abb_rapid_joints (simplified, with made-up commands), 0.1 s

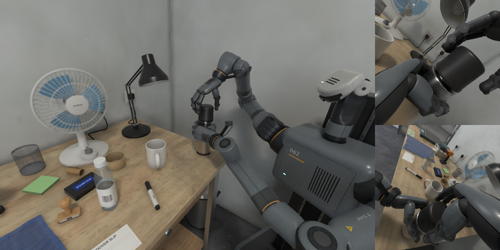R joints 117 139 -63 135 118 -96 33, 318 -384 1111, -1 1 -100, 100 -9 -1, 79, tips 17 -1 123, 28 94 125, 6 94 125, -17 94 121. L joints 79 7 -73 96 18 -13 147, 310 -405 1023, -62 -78 -8, -78 62 1, 45, tips 16 -9 123, 26 -71 125, 6 -69 125, -15 -75 121. Torso joints 466. Camera 751 221 1377, -44 -79 -43, -88 48 2
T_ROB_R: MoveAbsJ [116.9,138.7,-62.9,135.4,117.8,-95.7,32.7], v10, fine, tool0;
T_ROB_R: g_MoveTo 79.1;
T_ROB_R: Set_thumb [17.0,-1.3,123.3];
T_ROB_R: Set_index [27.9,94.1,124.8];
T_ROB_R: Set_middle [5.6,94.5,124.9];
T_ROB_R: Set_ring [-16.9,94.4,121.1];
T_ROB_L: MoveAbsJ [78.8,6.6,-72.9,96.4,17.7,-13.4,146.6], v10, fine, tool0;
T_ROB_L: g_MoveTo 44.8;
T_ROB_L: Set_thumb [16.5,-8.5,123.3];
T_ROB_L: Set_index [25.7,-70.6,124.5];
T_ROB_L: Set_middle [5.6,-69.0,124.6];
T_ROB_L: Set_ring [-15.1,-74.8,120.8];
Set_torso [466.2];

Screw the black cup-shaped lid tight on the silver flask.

T_ROB_R: MoveAbsJ [120.8,138.0,-68.3,128.7,127.3,-94.8,8.9], v300, fine, tool0;
T_ROB_R: g_MoveTo 79.3;
T_ROB_R: Set_thumb [17.1,-1.9,123.3];
T_ROB_R: Set_index [28.2,94.8,124.7];
T_ROB_R: Set_middle [5.6,94.7,124.9];
T_ROB_R: Set_ring [-16.7,94.7,121.1];
T_ROB_L: MoveAbsJ [78.8,6.5,-72.9,96.3,17.7,-13.4,146.6], v10, fine, tool0;
T_ROB_L: g_MoveTo 29.7;
T_ROB_L: Set_thumb [17.6,-38.2,120.5];
T_ROB_L: Set_index [23.6,-48.5,118.5];
T_ROB_L: Set_middle [5.6,-57.0,119.8];
T_ROB_L: Set_ring [-14.1,-67.6,119.5];
